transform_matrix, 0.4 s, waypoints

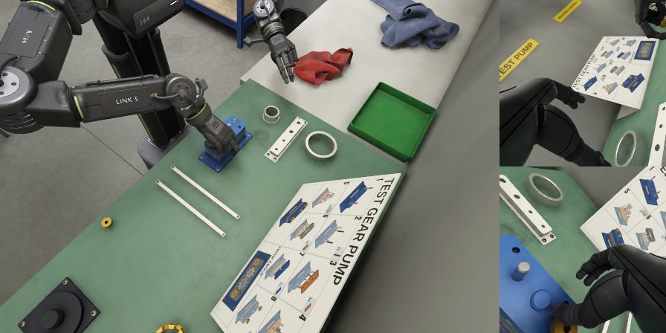R 515 -190 93, 0 0 -100, 99 17 0, 42, tips 27 12 104, 20 67 106, 5 66 105, -8 34 56, -18 33 50. L 540 73 165, 67 -20 -72, -47 64 -61, 80, tips 13 7 104, 20 -85 106, 5 -86 105, -9 -34 55, -19 -34 49. Base. Camera 779 -467 690, -25 40 -88, 80 59 4
right matrix: -0.168 0.986 -0.002 0.515 0.986 0.168 0.005 -0.190 0.005 -0.001 -1.000 0.093; gripper: 0.042; thumb: 0.027 0.012 0.104; index: 0.020 0.067 0.106; middle: 0.005 0.066 0.105; ring: -0.008 0.034 0.056; little: -0.018 0.033 0.050
left matrix: -0.579 -0.470 0.666 0.540 -0.745 0.637 -0.198 0.073 -0.331 -0.611 -0.719 0.165; gripper: 0.080; thumb: 0.013 0.007 0.104; index: 0.020 -0.085 0.106; middle: 0.005 -0.086 0.105; ring: -0.009 -0.034 0.055; little: -0.019 -0.034 0.049
base: 0.000 0.000 0.000

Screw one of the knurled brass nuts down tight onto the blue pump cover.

right matrix: -0.172 0.985 0.000 0.500 0.985 0.172 0.003 -0.202 0.003 0.001 -1.000 0.092; gripper: 0.037; thumb: 0.008 0.017 0.103; ring: -0.009 0.033 0.056; little: -0.017 0.033 0.050
left matrix: -0.579 -0.470 0.667 0.540 -0.744 0.639 -0.197 0.071 -0.333 -0.610 -0.719 0.165; gripper: 0.079; index: 0.020 -0.084 0.106; little: -0.018 -0.034 0.049
base: 0.000 0.000 -0.001
